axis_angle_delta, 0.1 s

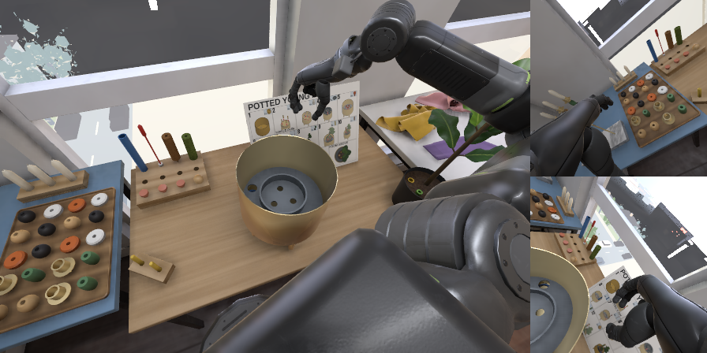R 369 -399 340, 1 0 -100, 96 26 1, 34, tips 15 22 125, 24 71 125, 6 71 125, -10 40 66, -22 39 59. L 371 402 339, 0 0 -100, -97 26 0, 96, tips 14 31 112, 21 -124 112, 4 -125 113, -13 -125 110, -29 -121 89. Base. Head -36 52. Camera 63 -44 676, 48 -36 -80, -59 -81 2

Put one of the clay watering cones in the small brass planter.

right position: 0.0 0.0 0.0; rotation: 0.49 0.86 -0.13 0.1; gripper: 3.4; thumb: 0.0 0.1 0.0; index: 0.0 -0.1 0.0; middle: 0.0 0.0 0.0; ring: 0.0 0.0 -0.1; little: 0.0 0.0 -0.1
left position: 0.0 0.0 0.0; thumb: 0.0 0.0 0.0; index: 0.0 0.0 -0.1; middle: 0.0 0.0 0.0; little: 0.0 0.0 0.0
base: -0.6 0.7 6.0
head: 0.1 0.0
